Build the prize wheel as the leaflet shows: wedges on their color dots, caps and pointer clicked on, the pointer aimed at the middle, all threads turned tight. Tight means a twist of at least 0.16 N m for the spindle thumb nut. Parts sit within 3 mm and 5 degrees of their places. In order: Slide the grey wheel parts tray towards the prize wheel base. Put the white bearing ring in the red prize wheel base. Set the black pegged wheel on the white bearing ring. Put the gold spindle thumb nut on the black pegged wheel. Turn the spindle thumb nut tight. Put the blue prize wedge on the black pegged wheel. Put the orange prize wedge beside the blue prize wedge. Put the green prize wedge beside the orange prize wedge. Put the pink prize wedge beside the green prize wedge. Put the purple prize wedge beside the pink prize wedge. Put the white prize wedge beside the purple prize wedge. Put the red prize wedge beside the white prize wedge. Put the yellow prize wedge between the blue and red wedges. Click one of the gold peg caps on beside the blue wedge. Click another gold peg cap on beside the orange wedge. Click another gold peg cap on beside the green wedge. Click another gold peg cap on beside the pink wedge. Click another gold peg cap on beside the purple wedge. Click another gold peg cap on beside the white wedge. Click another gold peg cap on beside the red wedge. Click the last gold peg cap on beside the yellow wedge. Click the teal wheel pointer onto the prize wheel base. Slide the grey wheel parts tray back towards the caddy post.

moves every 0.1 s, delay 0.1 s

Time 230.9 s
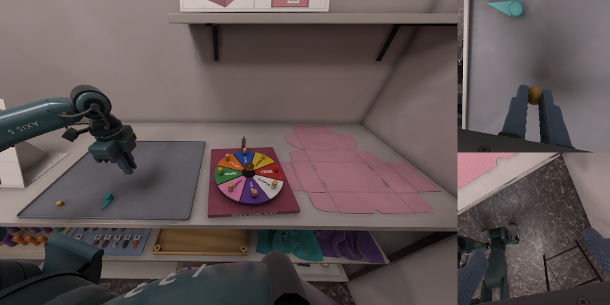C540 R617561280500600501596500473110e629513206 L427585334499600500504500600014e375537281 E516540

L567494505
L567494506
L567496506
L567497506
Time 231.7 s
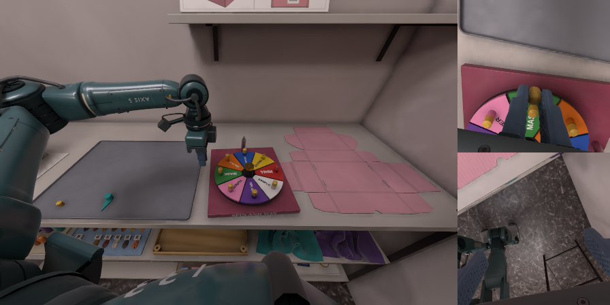C540 R617561280500600501596500473110e629513206 L483582339499600500504500600014e412527319 E516540

L567502506e562498517
L567504506e565501512
L566505507e565502506
L562506507
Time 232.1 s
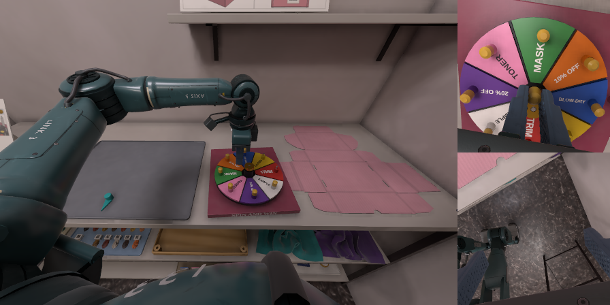C540 R617561280500600501596500473110e629513206 L512583341499600500504501600014e439526326 E516540

L555508506
L544509505
L534509504
L522509503
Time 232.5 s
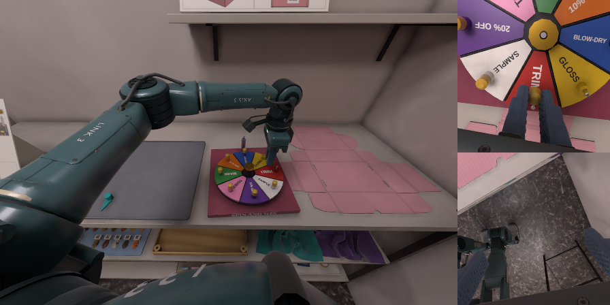C540 R617561280500600501596500473110e629513206 L535586343499600500504500600014e463529325 E516540

L513508503
L506505502
hold
hold
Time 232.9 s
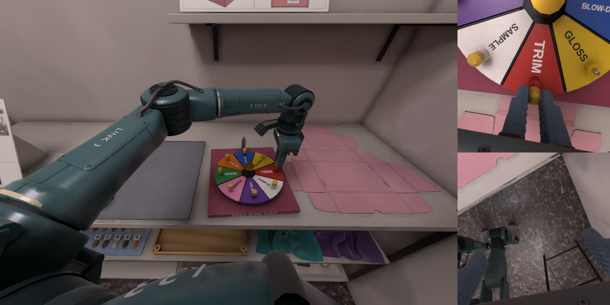C540 R617561280500600501596500473110e629513206 L542589344499600500504500600014e470531324 E516540

hold
L500502500
L500503501
L501505501
L501506501
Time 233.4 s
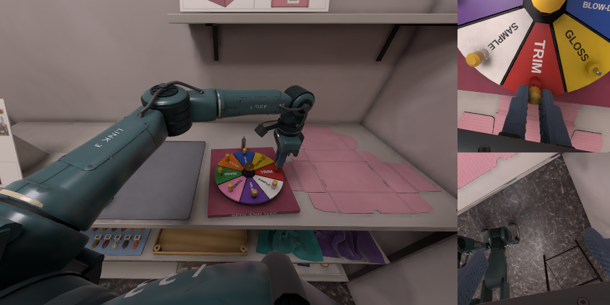C540 R617561280500600501596500473110e629513206 L542589344500600500504500600014e470531324 E516540

L500506500
L500505500
L500506500
L500506500
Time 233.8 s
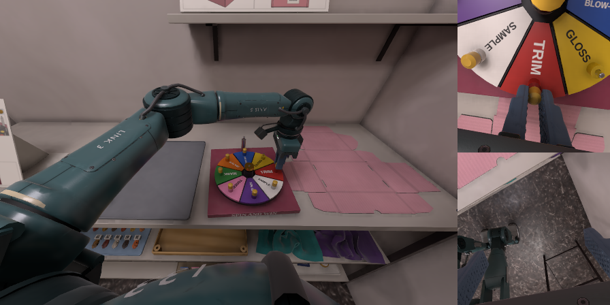C540 R617561280500600501596500473110e629513206 L542592344500600500504500600014e470532324 E516540

L500506500
L500506500
L500507500
L500508500
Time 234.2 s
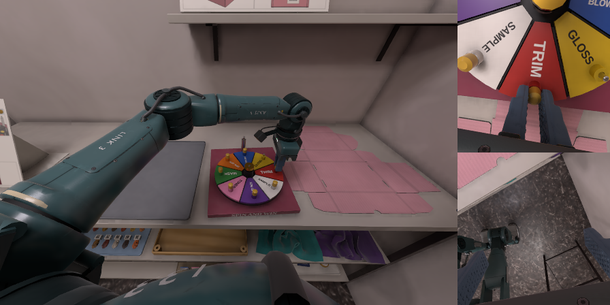C540 R617561280500600501596500473110e629513206 L542594344500600500504500600014e470534324 E516540

L500509500
L499512500
L500513500
L500515500
